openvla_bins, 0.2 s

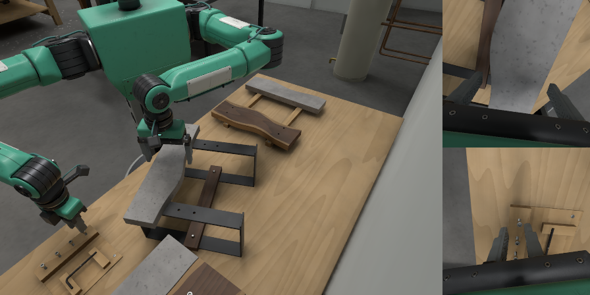R -398 216 751, 6 72 69, 92 22 -31, 26. L -145 29 754, 4 72 69, -99 -5 12, 106. Base. Camera 1471, -5 -72 -69

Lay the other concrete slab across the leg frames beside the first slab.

128 128 128 128 128 128 61 148 106 126 129 142 141 239 128 128 128
